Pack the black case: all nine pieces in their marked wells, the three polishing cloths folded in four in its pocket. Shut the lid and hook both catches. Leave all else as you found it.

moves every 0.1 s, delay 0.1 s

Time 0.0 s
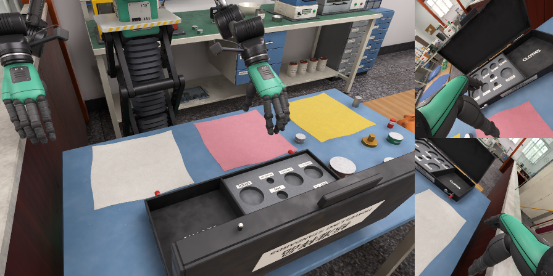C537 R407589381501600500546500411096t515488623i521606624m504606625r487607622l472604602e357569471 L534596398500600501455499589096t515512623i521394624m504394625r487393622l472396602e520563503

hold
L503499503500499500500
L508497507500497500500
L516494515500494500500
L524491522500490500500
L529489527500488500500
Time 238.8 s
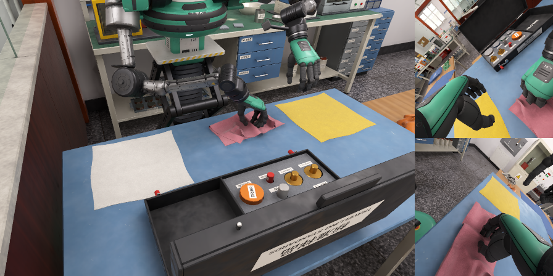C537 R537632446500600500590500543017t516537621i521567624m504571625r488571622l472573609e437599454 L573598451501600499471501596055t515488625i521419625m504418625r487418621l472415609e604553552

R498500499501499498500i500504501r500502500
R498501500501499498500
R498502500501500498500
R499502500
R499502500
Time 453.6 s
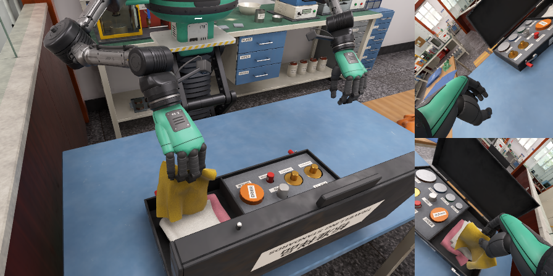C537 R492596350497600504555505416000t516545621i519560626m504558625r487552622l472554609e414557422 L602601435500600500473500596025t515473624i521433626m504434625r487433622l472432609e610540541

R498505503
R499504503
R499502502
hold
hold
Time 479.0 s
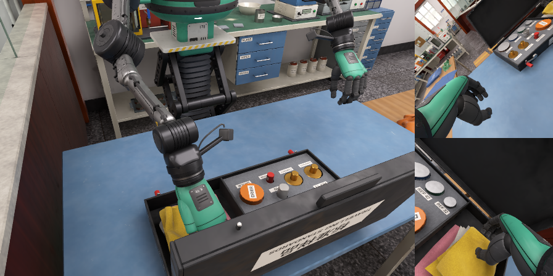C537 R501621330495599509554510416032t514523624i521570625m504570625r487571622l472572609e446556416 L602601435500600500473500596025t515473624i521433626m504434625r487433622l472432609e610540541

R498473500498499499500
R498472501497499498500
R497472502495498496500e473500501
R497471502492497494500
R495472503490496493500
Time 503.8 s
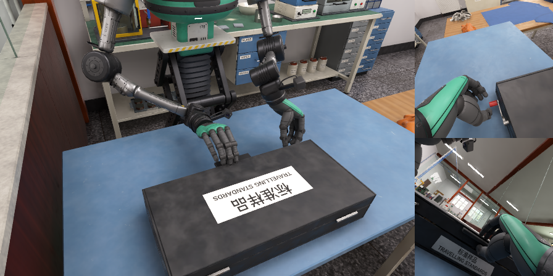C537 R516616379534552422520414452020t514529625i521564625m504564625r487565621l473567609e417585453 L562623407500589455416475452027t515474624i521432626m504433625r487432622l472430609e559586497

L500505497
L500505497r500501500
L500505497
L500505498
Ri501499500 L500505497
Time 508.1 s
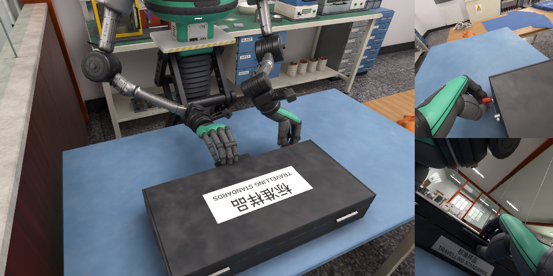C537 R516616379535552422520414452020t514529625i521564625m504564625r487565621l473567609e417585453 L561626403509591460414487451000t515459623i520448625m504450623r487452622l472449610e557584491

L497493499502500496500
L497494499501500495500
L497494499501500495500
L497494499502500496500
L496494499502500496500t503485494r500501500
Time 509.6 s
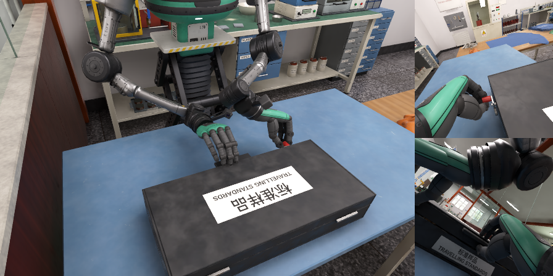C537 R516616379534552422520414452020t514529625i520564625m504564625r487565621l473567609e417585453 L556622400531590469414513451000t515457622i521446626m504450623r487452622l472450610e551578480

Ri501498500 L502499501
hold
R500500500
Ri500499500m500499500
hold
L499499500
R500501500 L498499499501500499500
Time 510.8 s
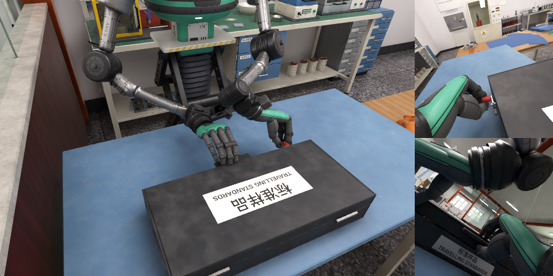C537 R516617379534551421520414453021t514529625i521565625m504565626r487565621l473567609e417585453 L556622400530590469414512451000t515457622i520446626m504450623r487452622l472450610e552577480

Ri499498500 L494497497e501495494
Rm501497499 L494497497500501499500e500496495
L493497497500501499500t502491496
L492497497501501499500
Ri500497500 L492497496501501499500t502492497
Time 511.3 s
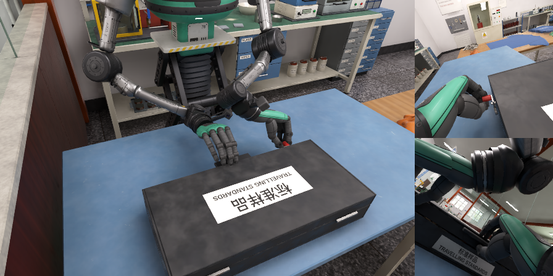C537 R516617379534551421520414453021t514529625i520565626m504565626r487565621l473567609e417585453 L555622400532590470414514451000t515456622i522444626m504450623r487452622l472450610e552576478

Rm500496499 L492497496
Ri501497499 L493497497500501499500
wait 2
Ri500496499
Rm500495499
Ri500496499 Li498517493
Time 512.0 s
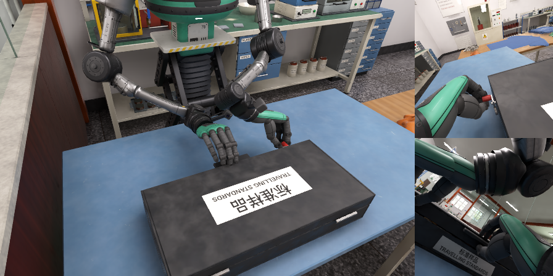C537 R516617379534551421520414453020t514529625i521565626m504565626r487565621l473567609e417585453 L555622400533590471414516451000t515456622i521444626m504450623r487452622l472450610e551575477

hold
Rm500495498 Lt502493497
L495497498t501496499i500509497m500501500
L496498499t501500500i501500500m500501500
L497498500t500501500i501499500m500499500r500499500l500499500
L499499500t500502500m500498500r500498500l500498500
Ri500496499 Lt500502500i500501499m500497500r500497500l500497500
L501500501t500503500i500500499m500497500r500496500l500496500
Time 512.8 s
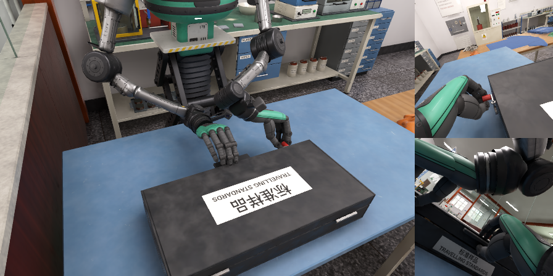C537 R516617379534551421520414453020t514529625i521565625m504565625r487565621l473567609e417585453 L554622400533590470414515451000t516457623i522440627m504449624r487451622l472449610e551576477

L500500502t500510501i499491499m500490501r500488500l500490500e498504504
L499499504t499515501i499486499m500487501r500483501l500481500e492508509
Rm499495498 L498497508i499491498m500487501r500487500l500485500e486514515
L498494513499500501500t500508501i500498499m500492501r500492499e483518522
L500492518498499503500t500504501i500503500r500496499l501497499e484519527
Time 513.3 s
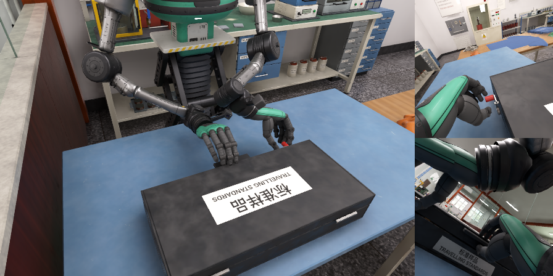C537 R516617379534551421520414453020t514529625i521564625m504565625r487565621l473567609e417585453 L554621402532590470414515452026t515472624i521429625m504434625r487435622l472431610e549579481

Rm500494498 L503488520497499505500e489517528
Rm501494498 L505487520497500507500e494515528
Ri499496499 L506486520496500508500e498513526
L507486519496500509500e499511524
L508486518495500509500e500509522
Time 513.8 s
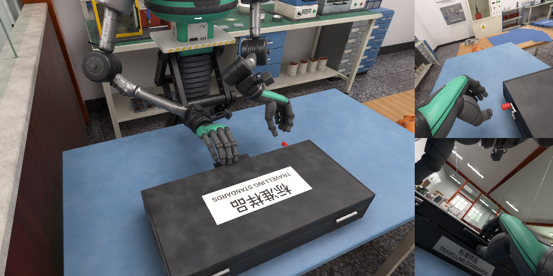C537 R516617379534551421520414453020t514529625i521564625m504565625r487565621l473567609e418585453 L555614412521591465413502451028t515475625i521432626m504432625r487432621l473429609e544587495

L509486517495500509500e500508521
L510485517496500509500e499506519
L510485517497500509500e496505517
Rm501494498 L510485517497500507500e494504515
Ri500496499 L509486516498500505500e491503513
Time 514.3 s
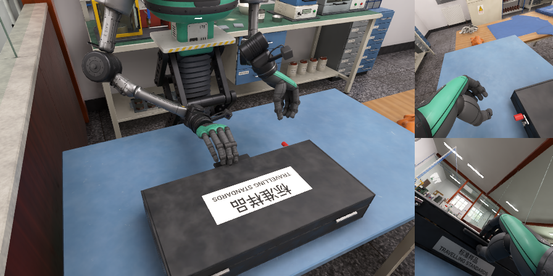C537 R516617379534551421520414453020t514529625i521564625m504565625r487565621l473567609e418585453 L560606422505590457414482452028t515475625i521432626m504432625r487431621l473429609e543592507

L508486514e488502509
L507489511e488501506
L505493507e492501503
Ri500496499 L502496503
L501498501
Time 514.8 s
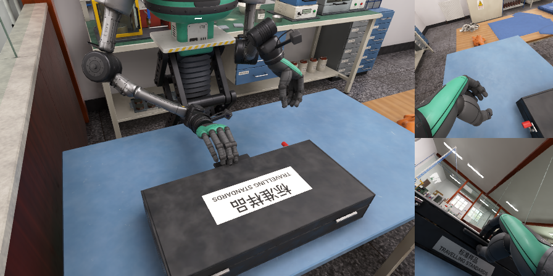C537 R516617379534551421520414453020t514529625i521564625m504565625r487565621l473567609e418585453 L562601427503590457414480453028t515475625i521432626m504432625r487431621l473429609e539592510

Rm500493498
hold
Ri500496498
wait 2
R500502501
R500501502i500497500m500494498
R499500503
R498499504
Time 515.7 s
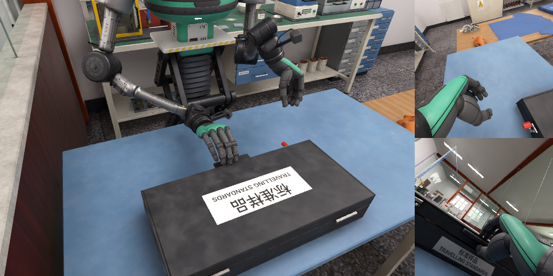C537 R516616379534551421520414453019t514529625i521563625m504563625r487565621l473567609e417585453 L563601427503590457414480453028t515475625i521432626m504432625r487431621l473429609e539592510

R497498505
R497498506i500499500
R496498507i500502501m500498499
R494497507i500503501m500504501
R493497507m500505502
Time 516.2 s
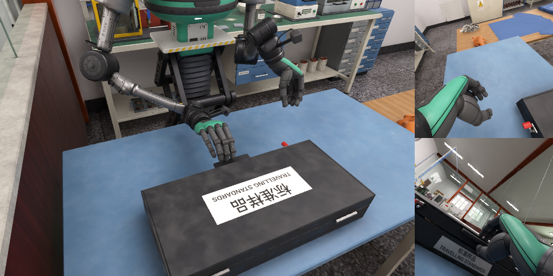C537 R514616382534552422520415452016t514529625i521562625m504559624r487565621l473567609e415585455 L563601427503590457414480453028t515475625i521432626m504432625r487431621l473429609e539592510

R492498507
R491498507501501499500i500501500m500502501
R490497507502503498500
R489497506503504497500
R489497505504505496500
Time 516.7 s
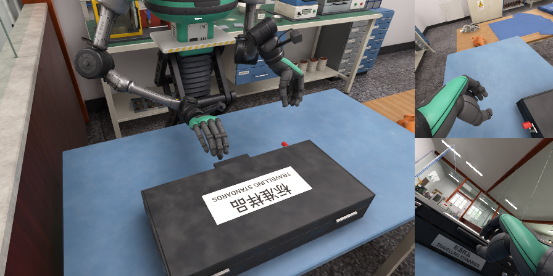C537 R510614386533553422518415450020t514530625i521564625m504564625r487565621l473567609e411584457 L563601427503590457414480453028t515475625i521432626m504432625r487431621l473429609e539592510

R488497503505506495500t501499500m500501500l500501500
R488497502506507495500
R488497501507507494500
R488496500507508494500
R487497499507509494500i500501500r500501500
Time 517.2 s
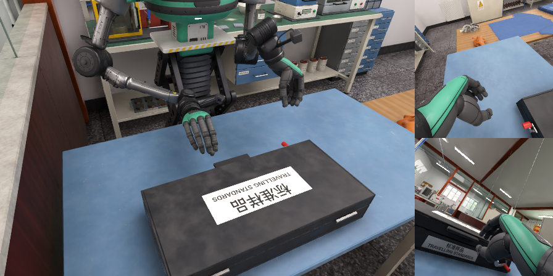C537 R503613387530558424503420440021t515529625i521564625m504565625r487565621l473567609e408584461 L563601427503590457414480453028t515475625i521432626m504432625r487431621l473429609e539592510

R488497498507509494500
R488497498507509493500
R488497497508509493500
R488497496508509493500t500499500m500501500l500501500
R488497496509510493500
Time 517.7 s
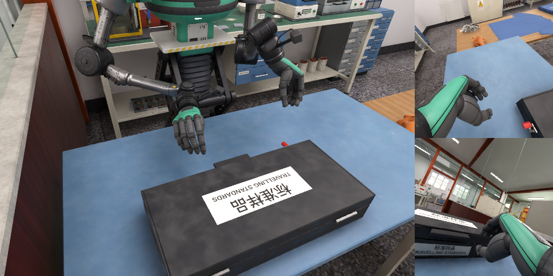C537 R496612386525565429482431430022t515529625i521565625m504565625r487566621l473568609e408585465 L563601427503590457414480453028t515475625i521432626m504432625r487431621l473429609e539592510

R488497495509511492500r500501500
R488498495509511492500e504503503
R489498495509510492500
R488498494509510492500
R488499494509511492500i500501500m500501500
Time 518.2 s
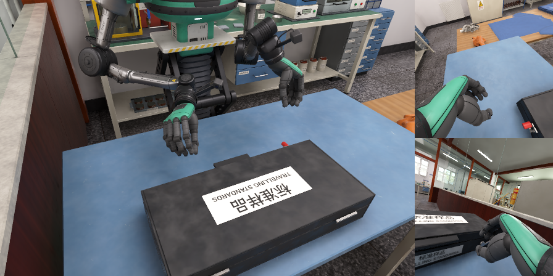C537 R490611384523572435462445426023t515528625i521565626m504566626r487567621l473568609e410586467 L563601427503590457414480453028t515475625i521432626m504432625r487431621l473429609e539592510

R488498494509511492500
R489498494509511492500
R489499494509511492500
R488499493510511492500t500499500i500501500r500501500l499501500
R488499493510511492500
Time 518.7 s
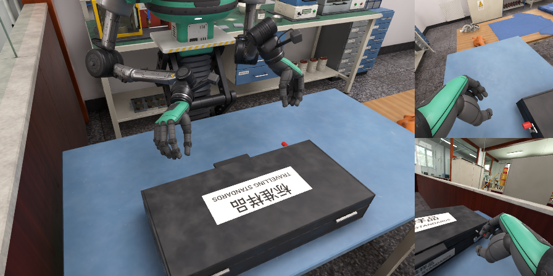C537 R484611381522579443440465428024t515528625i521566626m504567626r487567621l473568609e414588469 L563601427503590457414480453028t515475625i521432626m504432625r487431621l473429609e539592510

R488500493509511493500
R488500493509511493500l500501500e510502497
R489500492509510492500t500499500m500501500
R489501492509510492500
R489502492509510493500
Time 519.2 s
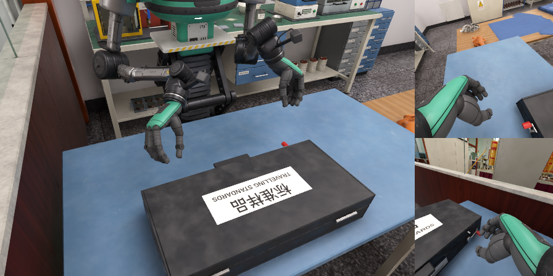C537 R478611378525585453424487436026t515527625i521567626m504567626r487568621l472570609e419590469 L563601427503590457414480453028t515475625i521432626m504432625r487431621l473429609e539592510

R489502492508510493500
R489502492508510493500i500501500r500501500
R489502492508509493500
R490503492508509494500t500499500l500501500
R490504492507508494500
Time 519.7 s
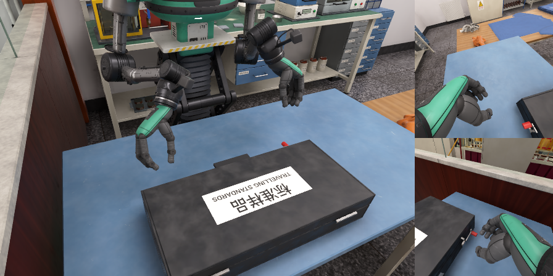C537 R472613374528588461414506450027t515526625i521568626m504568626r487568621l472570609e425591467 L563601427503590457414480453028t515475625i521432626m504432625r487431621l473429609e539592511

R491504491506508494500
R490505492506507495500
R491506492506507495500
R492507492505506496500
R494507492505505496500
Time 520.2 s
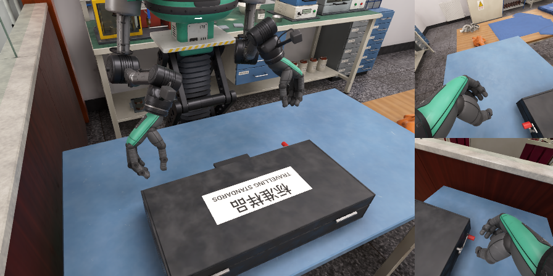C537 R468616369533589468409521464028t515525625i521568626m504568626r487569621l473571609e431591464 L563601427503590457414480453028t515475625i521432626m504432625r487431621l473429609e539592511

R495506493504505497500
R496506495503504498500
R497505495501502499500
R498505495e497499496
R498505496
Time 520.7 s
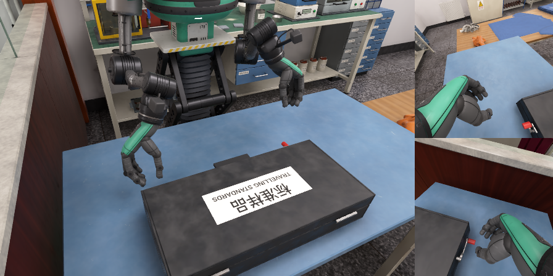C537 R466619366534589470408525470028t515525625i521568626m504568626r487569621l473571609e432591461 L563601427503590457414480453028t515475625i521432626m504432625r487431621l473429609e539592511

R498504497
R499502498
R500502499
R500501499
hold
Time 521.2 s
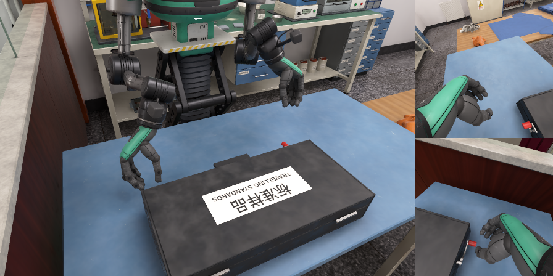C537 R465621365534589470408525470028t515525625i521568626m504568626r487569621l473571609e432591461 L563601427503590457414480453028t515475625i521432626m504432625r487431621l473429609e539592510

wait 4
R501500501
hold
hold
R500500500
hold
hold
R500501500
R501503499t500501500i500499500l500499500
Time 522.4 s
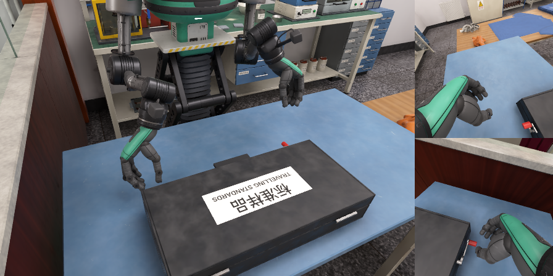C537 R465621365534589470408525470028t515525625i521568626m504568626r487569621l473571609e432591461 L563601427503590457414480453028t515475625i521432626m504432625r487431621l473429609e539592510

R502504499
R502504498
R502505498r500499500
R503505498
R503505498
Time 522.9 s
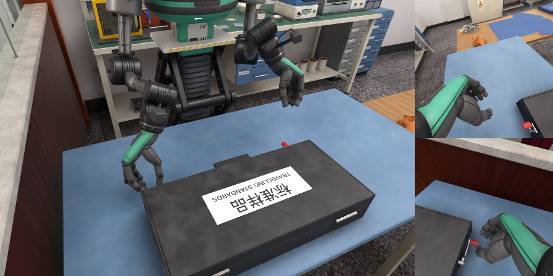C537 R466624364534589470408525470026t515526625i521567626m504568626r487568621l473570609e432591460 L563601427503590457414480453028t515475625i521432626m504432625r487431621l473429609e539592510

R502504498t500501500m500499500
R502505498
R502505498
R502505498i500499500r500499500l500499500
R502505498
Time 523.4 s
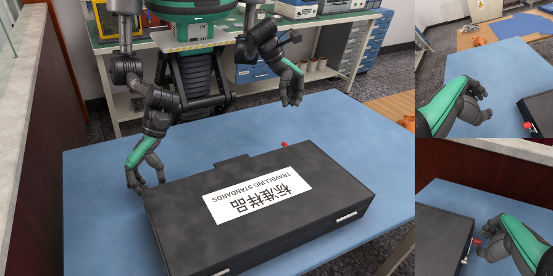C537 R468626363534589470408525470025t515527625i521567626m504567626r487567621l473570609e434591460 L563601427503590457414480453028t515475625i521432626m504432625r487431621l473429609e539592510

R502505499
R502504499
R502504499e498498495
R502503499e496498494
Re497498495
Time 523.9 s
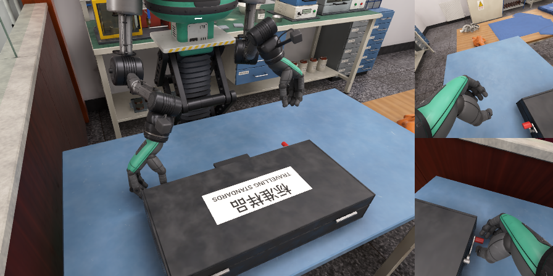C537 R469629362534589470408525470024t515527625i521566626m504567626r487567621l473569609e433590458 L563601427503590457414480453028t515475625i521432626m504432625r487431621l473429609e539592510

R500500500501500500500
hold
hold
R500500500t500503500i500497500m500497500r500498500l500497500
Rt500506500i500495500m500494500r500496500l500495500
Ri500494500r500496500
